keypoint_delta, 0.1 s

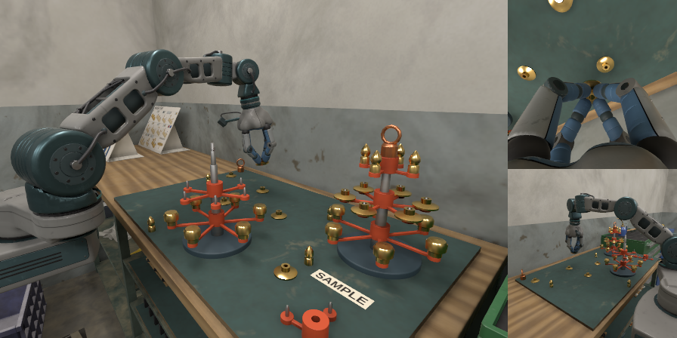R 21 196 861, 18 98 4, 64 -15 76, 12, tips 0 -16 157, 15 0 157, 0 14 157, -16 0 157. Base. Camera 339, 0 26 96, 100 1 0

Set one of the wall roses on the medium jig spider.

R464470465518496511503498493t500507497i489500495m500489495r510500495 B500500500
